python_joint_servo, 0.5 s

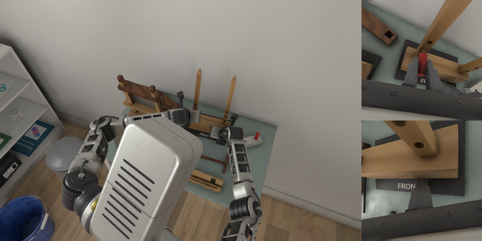R joints 62 -4 -55 46 -121 61 11, 607 89 23, 29 50 -82, 48 -82 -33, 0. L joints 61 39 -62 102 -150 82 77, 587 199 120, 69 12 -71, 34 -92 18, 15. Torso joints 325. Base. Camera 3 -173 1006, 47 36 -80, 59 -81 -1
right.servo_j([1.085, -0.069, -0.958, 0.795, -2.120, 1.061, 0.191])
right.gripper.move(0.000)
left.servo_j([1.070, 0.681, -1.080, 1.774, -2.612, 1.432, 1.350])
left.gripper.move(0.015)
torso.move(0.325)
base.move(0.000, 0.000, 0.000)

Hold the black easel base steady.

right.servo_j([1.084, -0.086, -0.958, 0.752, -2.114, 1.047, 0.168])
left.servo_j([1.076, 0.664, -1.080, 1.702, -2.615, 1.383, 1.320])
left.gripper.move(0.000)
